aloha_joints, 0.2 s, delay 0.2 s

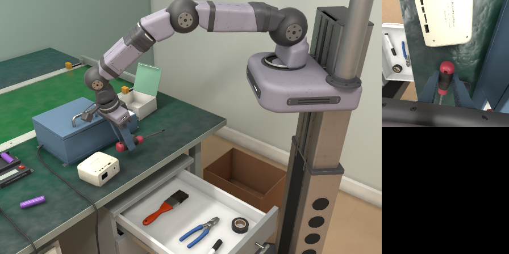R joints -3 75 56 -11 63 -31, 549 -24 810, -22 -19 -96, 64 -77 1, 33. Torso joints 885. Camera 405 1031 1512, -6 -85 -52, -100 7 0
[-0.049, 1.310, 0.969, -0.200, 1.104, -0.534, 0.26, 0.885]

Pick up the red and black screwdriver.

[0.096, 0.910, 1.411, -0.082, 0.860, -0.670, 0.00, 0.885]
